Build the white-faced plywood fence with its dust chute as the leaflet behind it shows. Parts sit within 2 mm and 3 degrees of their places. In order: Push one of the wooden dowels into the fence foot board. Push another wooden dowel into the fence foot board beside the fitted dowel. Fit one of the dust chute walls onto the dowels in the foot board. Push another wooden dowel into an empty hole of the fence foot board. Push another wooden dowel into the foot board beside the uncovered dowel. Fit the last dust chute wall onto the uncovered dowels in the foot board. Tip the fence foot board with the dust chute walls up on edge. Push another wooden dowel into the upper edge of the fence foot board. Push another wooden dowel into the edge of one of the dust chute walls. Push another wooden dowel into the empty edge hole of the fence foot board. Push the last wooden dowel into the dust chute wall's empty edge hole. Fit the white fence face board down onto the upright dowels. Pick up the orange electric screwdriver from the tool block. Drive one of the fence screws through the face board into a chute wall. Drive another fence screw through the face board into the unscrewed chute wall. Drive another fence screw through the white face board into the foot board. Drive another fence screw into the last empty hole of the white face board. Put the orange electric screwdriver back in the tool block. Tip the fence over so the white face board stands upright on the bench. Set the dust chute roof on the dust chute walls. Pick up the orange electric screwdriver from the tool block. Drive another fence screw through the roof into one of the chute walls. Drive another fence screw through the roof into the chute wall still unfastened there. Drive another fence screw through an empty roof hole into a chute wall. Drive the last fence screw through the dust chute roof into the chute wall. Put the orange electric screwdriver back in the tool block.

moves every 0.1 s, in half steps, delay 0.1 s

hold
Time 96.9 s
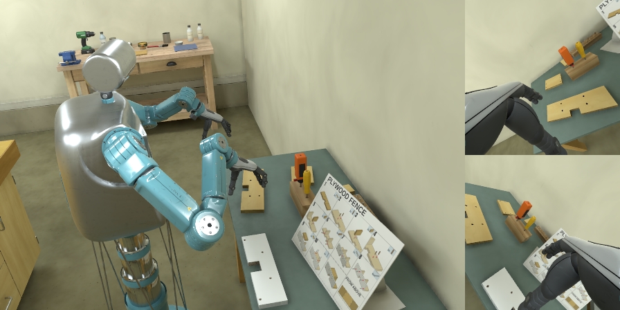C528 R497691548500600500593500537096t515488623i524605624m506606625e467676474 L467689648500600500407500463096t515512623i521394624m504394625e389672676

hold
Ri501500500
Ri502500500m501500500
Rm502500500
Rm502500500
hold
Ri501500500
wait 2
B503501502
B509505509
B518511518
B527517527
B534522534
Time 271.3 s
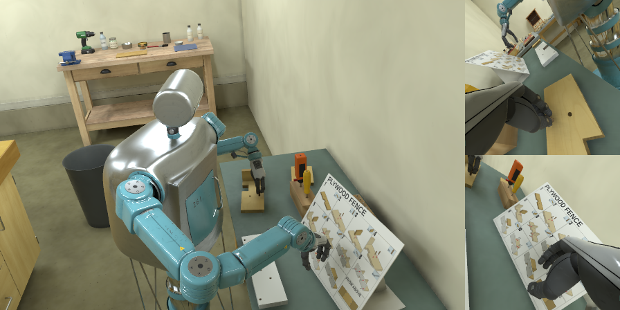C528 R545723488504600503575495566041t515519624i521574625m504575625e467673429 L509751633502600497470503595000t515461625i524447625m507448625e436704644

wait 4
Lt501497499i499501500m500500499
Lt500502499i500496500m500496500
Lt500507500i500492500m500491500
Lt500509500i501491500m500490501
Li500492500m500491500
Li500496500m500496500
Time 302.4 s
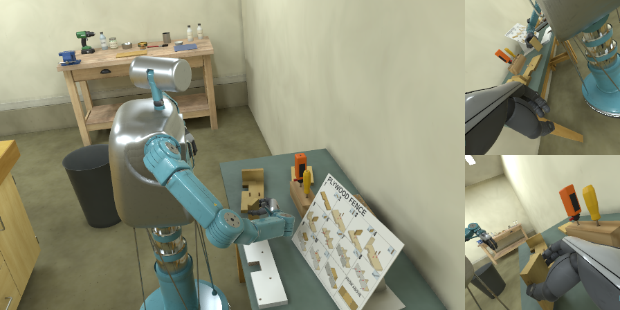C528 R503740586423537552555500583050t516515624i521579625m504580625e478695499 L426738707499600502425498566018t515470625i524437626m506436625e359702680

hold
R500502500504500500500
R498508501510500497500
R498514501508498498500e491524512
R500516500e491522512
R500514500
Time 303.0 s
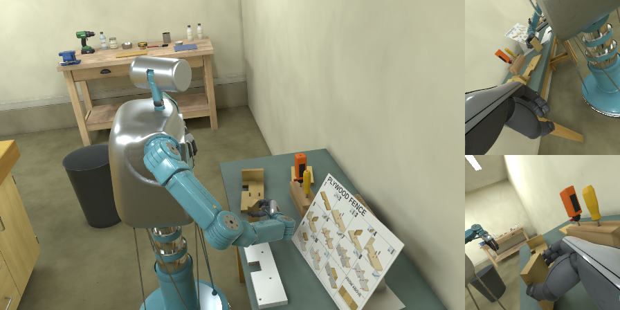C528 R503742586423536553555495584050t516515624i521579625m504580625e477697500 L426738707499600502425498566018t515470625i524437626m506436625e359702680

R500512500
hold
Rt501526495i499483498m501489498
Rt500509499i500494499m500496499
Rt500499500i500501500m500501500
Rt500499500i500501500m500501500
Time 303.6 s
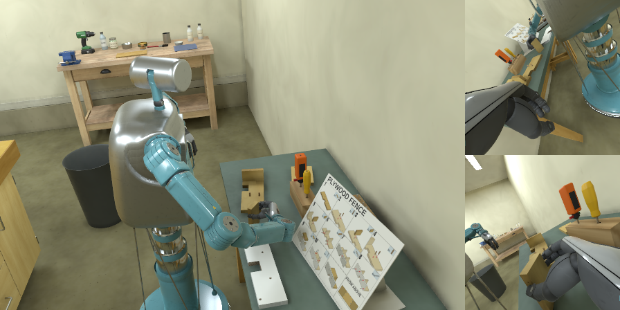C528 R503744586423536553555495584052t515513625i522580625m504581626e477699502 L426738707499600502425498566018t515470625i524437626m506436625e359702680

Rt500499500i500502500m500502500
Rt500499500i500502500m500502500
Rt500494500i500506500m500506500
Rt500489500i499511500m500510500
Rm500509500
Ri500504500m500504500
Rt500499500
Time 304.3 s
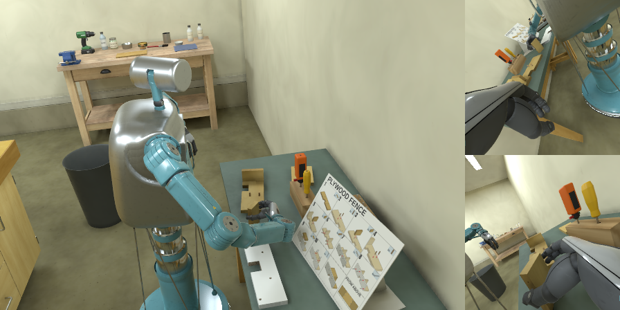C528 R503744586423536553555495584075t515502625i521592625m504592626e477699502 L426738707499600502425498566018t515470625i524437626m506436625e359702680

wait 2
E493501
E473503
E443507
E411511
E382515
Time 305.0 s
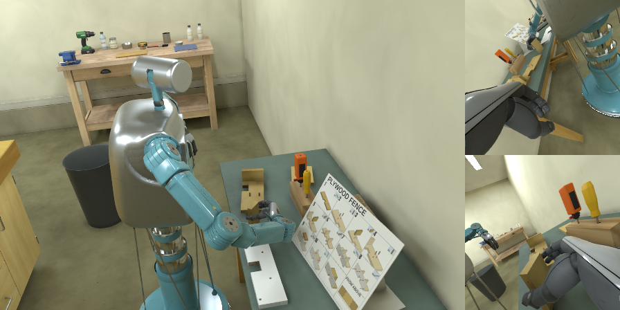C528 R503744586423536553555495584075t515502625i521592625m504592626e477699502 L426738707499600502425498566018t515470625i524437626m506436625e359702680

E363517
E354518
E356518
E369517
E393514
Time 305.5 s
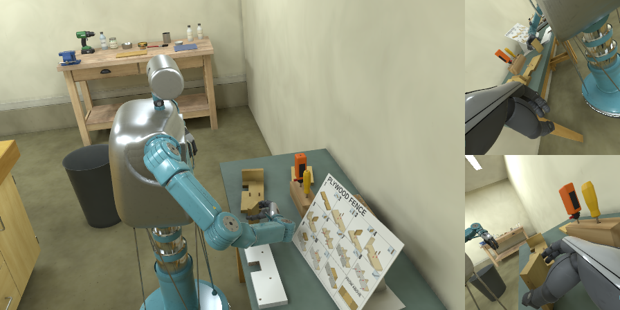C528 R503744586423536553555495584075t515502625i521592625m504592626e477699502 L426738707499600502425498566018t515470625i524437626m506436625e359702680

E425510
hold
hold
hold
hold
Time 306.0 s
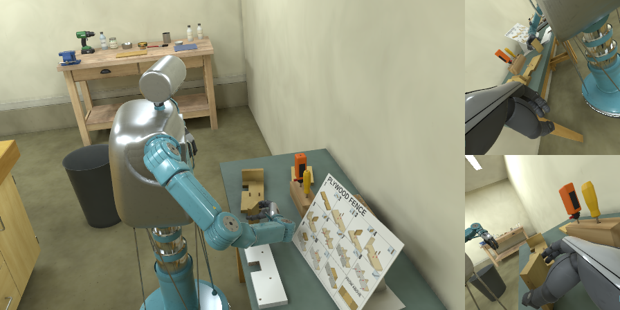C528 R503744586423536553555495584075t515502625i521592625m504592626e477699502 L426738707499600502425498566018t515470625i524437626m506436625e359702680

hold
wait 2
R515494492
R529484481
R540472473
R538462470501500496500t500502500i500497500m500497500
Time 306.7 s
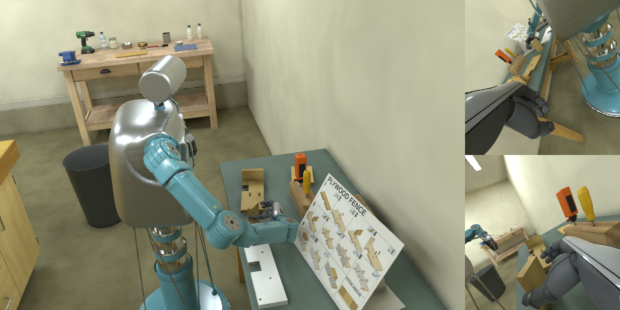C528 R507742583423536553555495584075t515502625i521592625m504592626e478699502 L426738707499600502425498566018t515470625i524437626m506436625e359702680

R510454476503494483500t500507500i500491500m500492500
R481452483507488468500t500511500i500488500m500488500
R464458490507484458500t500511500i500488500m500488500
R460464492509482454500t500510500i500495500m500495500e481474460
R465474496511482454500t500503500i500495500m500495500e483478468
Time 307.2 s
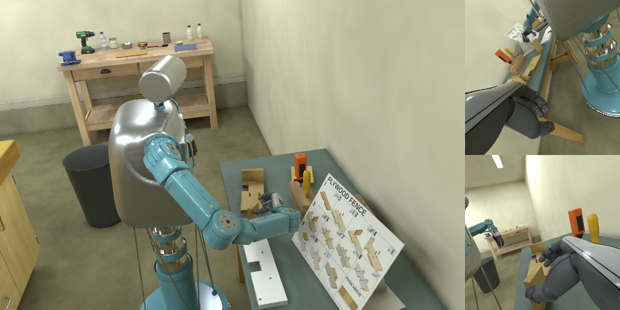C528 R505731578429552548544479587051t515513625i521579625m504579626e477693495 L426738707499600502425498566018t515470625i524437626m506436625e359702680

R471480497511482456500t500503500
R473486496511482456500t500499500i500499500m500499500
R475488496511484454500t500508499i500495499m500497499
R479492497511484454500t500502500i500499500m500499500
R482496499511482454500t500508499i500495499m500496499
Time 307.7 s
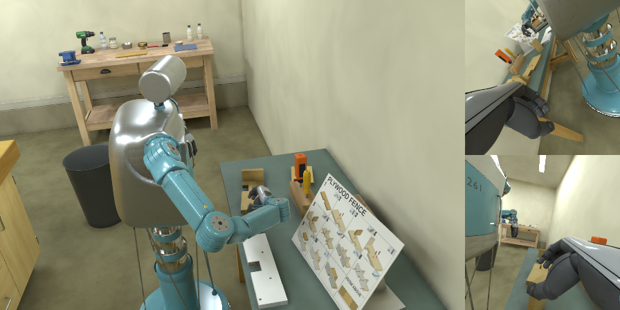C528 R499728577450574544516457589041t515519624i521574625m504575625e472689488 L426738707499600502425498566018t515470625i524437626m506436625e359702680

R484498499513482453500t500499500i500502500m500501500
R484500499513484453500m500501500e485490484
R486502498510484452500
R486502498510484452500
R486504498511484454500
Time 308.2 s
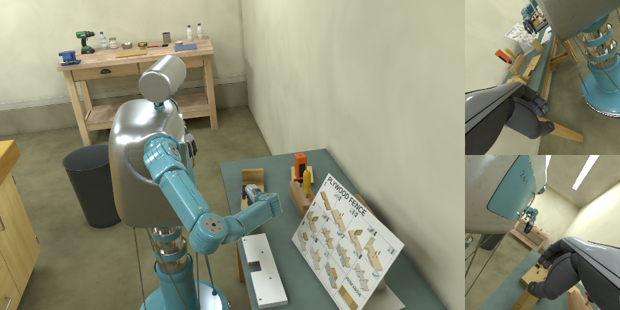C528 R496728577478586547481449584041t515519624i521575625m504575625e468687484 L426738707499600502425498566018t515470625i524437626m506436625e359702680

R487506496511484454500
R487508496508484452500
R487510496508484452500
R489512496510484452500
R491516495510484452500
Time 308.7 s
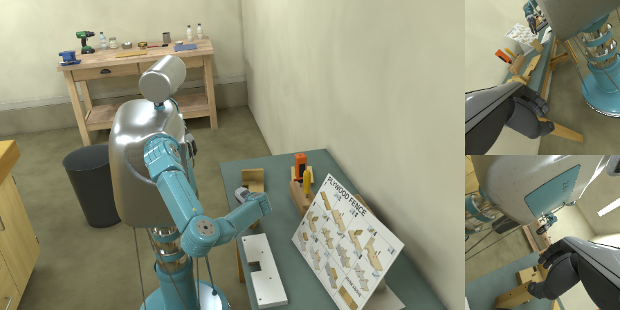C528 R493730576509584554448458574041t515519624i521575625m504575625e462686480 L426738707499600502425498566018t515470625i524437626m506436625e359702680

R491518497508484452500e484494488
R493520497506484452500
R497526496506484452500
R499530496506484452500
R502530498505486459500
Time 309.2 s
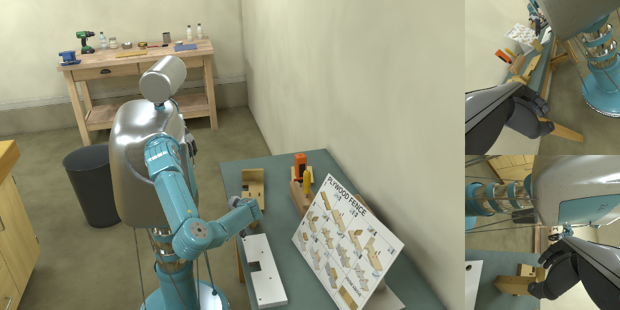C528 R493735576534570563424481562041t515519624i521575625m504575625e457685477 L426738707499600502425498566018t515470625i524437626m506436625e359702680

R502528498504488465500
R504522499504490475500
R502514500501494484500
R500508500501498492500
hold
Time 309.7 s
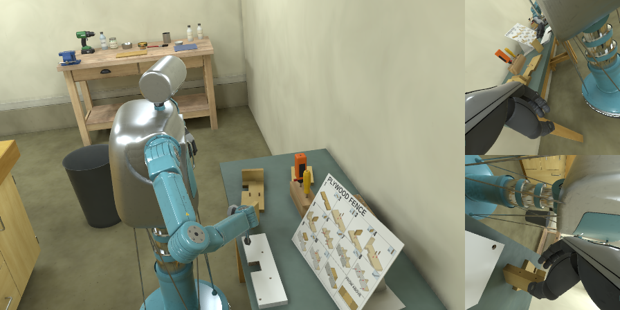C528 R494740576545558568416500555041t515519624i521575625m504575625e454688478 L426738707499600502425498566018t515470625i524437626m506436625e359702680

R500500500500500500500
hold
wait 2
R510512515
R519524527500498502500t500503500i500498500m500497500
R522528533t500505500i500496500m500495500
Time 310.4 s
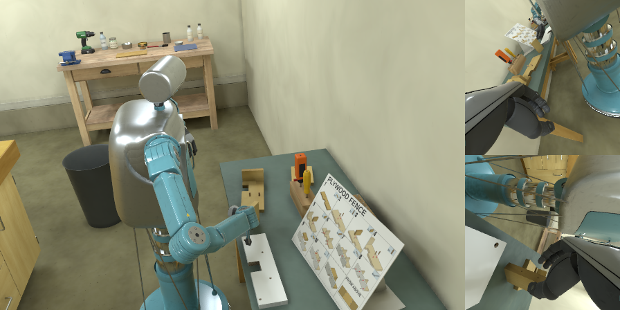C528 R495742577545557569416500555041t515519624i521575625m504575625e454689479 L425738707499600502425498566018t515470625i524437626m506436625e359702680

R519526531
R517522528t500504500i500496500m500496500
R514518522i500497500
R508512513t500504499
Rt500501500i500500501
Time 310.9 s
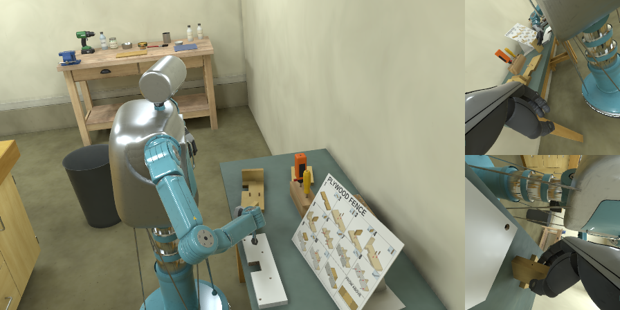C528 R500748585544558569416499554030t516525624i521569625m504569625e458698486 L426738707499600502425498566018t515470625i524437626m506436625e359702680

Rt500504500i500498500m500498500
Rt500510498i499493499m500496499
Rt500502500i500496500m500495500
Rt500502500i500492500m500495500
Ri500497500
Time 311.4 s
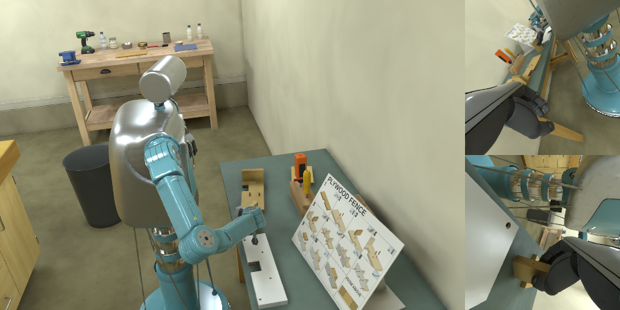C528 R500748585544558569416499554019t516531623i521565625m504565625e459699487 L426738707499600502425498566018t515470625i524437626m506436625e359702680

Rt500502501i500495500m500495500
Rt500498500i500501500m500495500
Rt500503499i500498499m500499499
Rt501512496i500493497m500498498
Rt502521494i499488496m501497498
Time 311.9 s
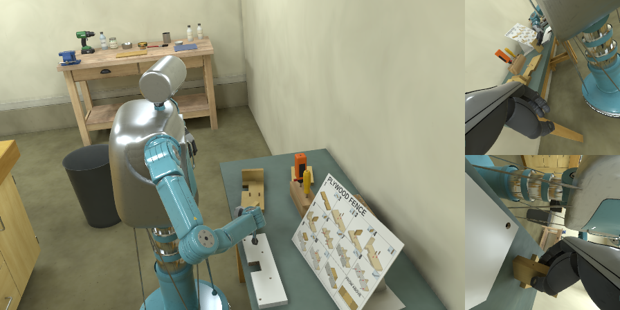C528 R500748585544558569416499554016t515530624i521561625m504561625e459699487 L426738707499600502425498566018t515470625i524437626m506436625e359702680

Rt502520493i499488496m501495498
Ri499487496m500494498
Ri499486495m500493497
hold
hold
